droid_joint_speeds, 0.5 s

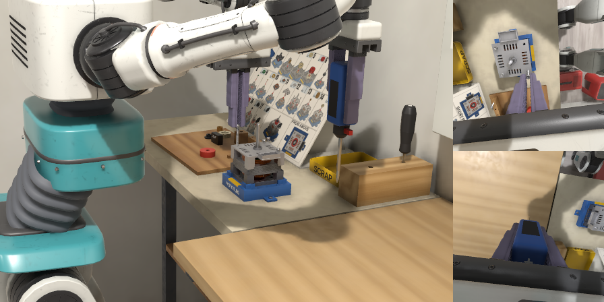R joints 120 53 -102 102 -70 99 -132, 438 -273 244, 0 0 -100, 1 100 0, 42. L joints 103 23 -94 107 -78 87 -6, 386 46 149, 0 0 -100, -100 0 0, 8. Torso joints 329. Base. Camera -267 -1302 575, 40 86 -31, 91 -42 2

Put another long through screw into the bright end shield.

[0.00, 0.00, 0.00, 0.00, 0.00, 0.00, 0.00, 0.78, -0.12, 0.00, -0.10, 0.03, -0.15, -0.11, 0.02, 1.00, 0.000, 0.000, 0.000, 0.000]
